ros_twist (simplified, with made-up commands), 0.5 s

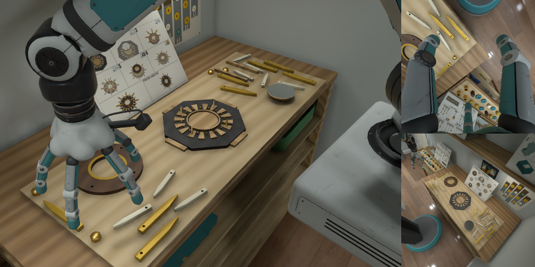R 441 405 284, 0 -1 -100, 0 100 -1, 158, tips 0 -90 147, 85 -28 147, 53 73 147, -53 73 147, -85 -28 147. Base. Camera -1 598 743, 54 -57 -62, -72 -69 1

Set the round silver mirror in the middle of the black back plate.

twist: {linear: {x: 0.007, y: -0.007, z: -0.001}, angular: {x: 0.01, y: 0.00, z: 0.00}}
gripper: {position: 0.158}
thumb: {thumb_x: 0.000, thumb_y: 0.000, thumb_z: 0.000}
index: {index_x: 0.000, index_y: 0.000, index_z: 0.000}
middle: {middle_x: 0.000, middle_y: 0.000, middle_z: 0.000}
ring: {ring_x: 0.000, ring_y: 0.000, ring_z: 0.000}
little: {little_x: 0.000, little_y: 0.000, little_z: 0.000}
cmd_vel: {linear: {x: 0.141, y: -0.164}, angular: {z: 0.000}}
